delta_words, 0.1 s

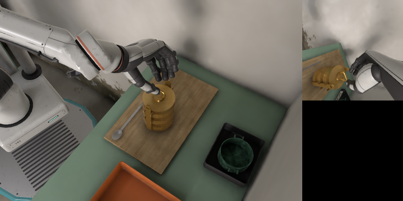R 1 677 492, 48 86 -14, 28 0 96, 28, tips 21 42 177, 30 91 178, 6 91 178, -18 92 173, -39 95 155. Base. Camera 908, -2 84 54, 100 3 0

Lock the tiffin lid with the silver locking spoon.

R right 0 open 5t500494502i500509503m500495497r500498499l500500500 B500500500
